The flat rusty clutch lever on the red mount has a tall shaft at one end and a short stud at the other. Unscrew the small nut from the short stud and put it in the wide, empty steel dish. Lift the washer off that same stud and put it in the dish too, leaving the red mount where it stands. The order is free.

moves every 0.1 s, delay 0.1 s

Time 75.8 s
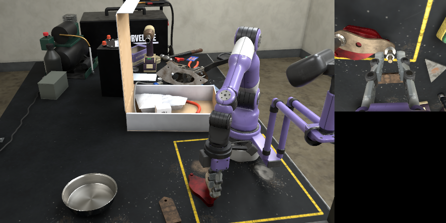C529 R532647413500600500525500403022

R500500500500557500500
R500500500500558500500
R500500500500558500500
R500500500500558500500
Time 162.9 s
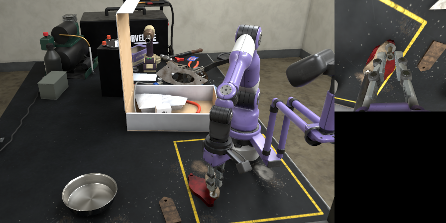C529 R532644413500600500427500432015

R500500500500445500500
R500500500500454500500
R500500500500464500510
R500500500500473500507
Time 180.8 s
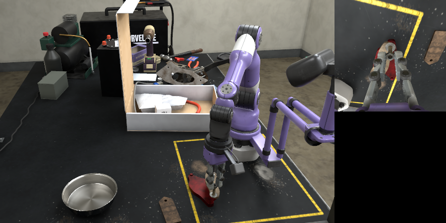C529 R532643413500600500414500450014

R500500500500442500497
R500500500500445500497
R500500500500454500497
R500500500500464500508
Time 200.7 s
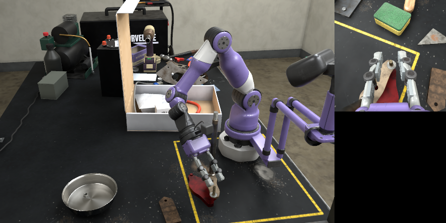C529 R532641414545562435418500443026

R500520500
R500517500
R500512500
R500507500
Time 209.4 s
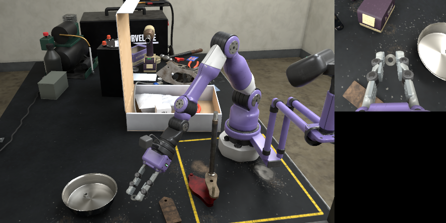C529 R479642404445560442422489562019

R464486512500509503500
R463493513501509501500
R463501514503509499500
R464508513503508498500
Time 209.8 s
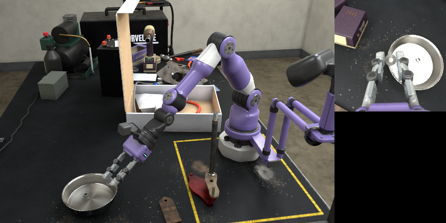C529 R463636409435558450432485572019

R465513513502508497500
R469516513502507496500
R473518511502506496500
R479517508502505497500
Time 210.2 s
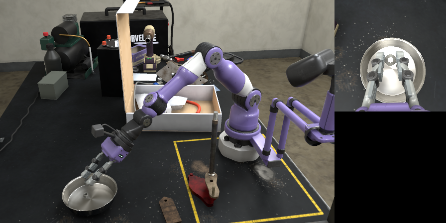C529 R449640414433562460439485578019

R485515505501504499500
R491511502
R495508500
R498504500
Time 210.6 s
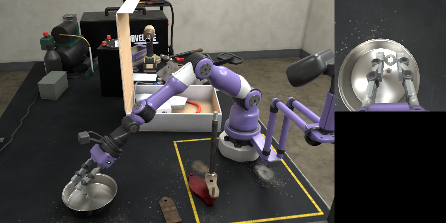C529 R441647417433565465444486582019

hold
R500500500
hold
R500501500500500499500
R500505500
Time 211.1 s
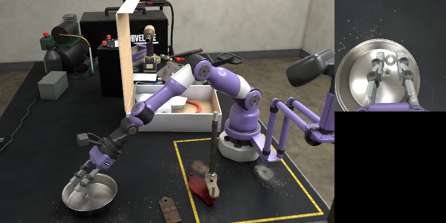C529 R440648417433565465444485582019

R500510500
R500515500
R500517500
R500514500
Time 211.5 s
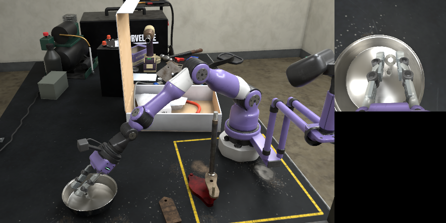C529 R440653417433566465444486582019

R500508500500500500511
hold
hold
hold
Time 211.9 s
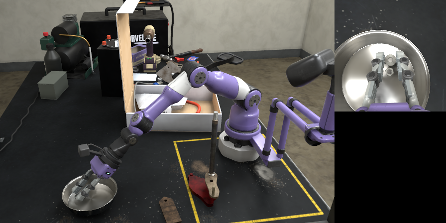C529 R440656417433566465444486582019

hold
hold
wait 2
R500497500
R501491500
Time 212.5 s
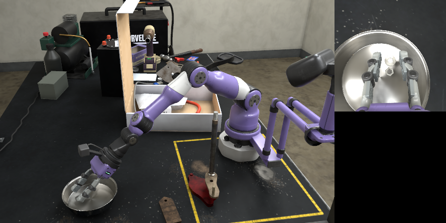C529 R440656417433566465444486582030

R503483501
R505476501500500500515
R509468502
R513464505500499500540
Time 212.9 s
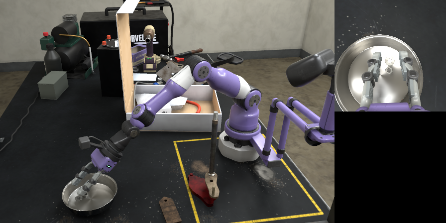C529 R441649418433566465444486582030

R515462507500499500540
R514463509500500500540
R513468508500501500540
R511475507500501500526
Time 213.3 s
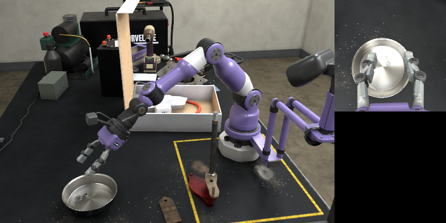C529 R447634420433565465443486581045

R507483505
R504489503
hold
hold
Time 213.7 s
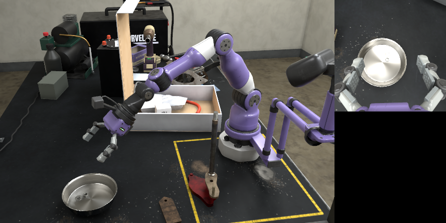C529 R451624423433565465444486582082

hold
hold
hold
hold
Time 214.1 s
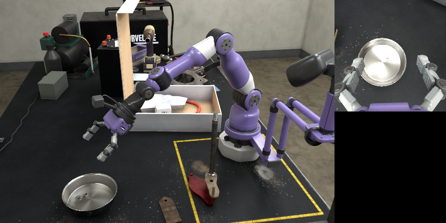C529 R451624423433565465444486582082

hold
hold
hold
hold
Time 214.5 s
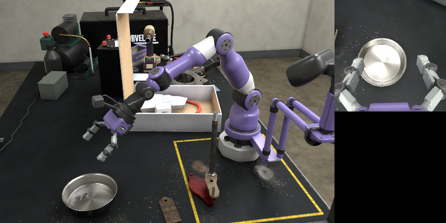C529 R451624423433565465444486582082

done
